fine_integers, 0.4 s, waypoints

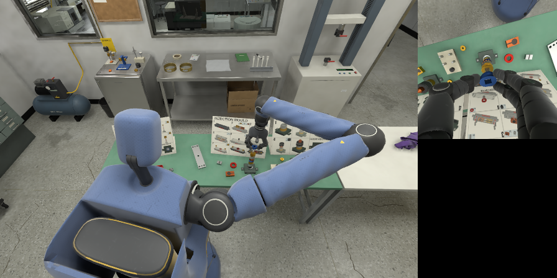R 635 -357 1045, 3 2 -100, 9 100 2, 25, tips 0 -25 176, 15 21 178, -15 23 178. Base. Camera -201 -302 2012, 64 19 -74, 25 -97 -3
63543,-35712,104501,1400,31086,267,2475,0,-2508,17603,1517,2084,17763,-1517,2350,17774,0,0,0

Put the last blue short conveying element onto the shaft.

63308,-35749,102249,1405,31099,274,991,0,-1793,17360,1517,1718,17664,-1517,1828,17655,0,0,-3
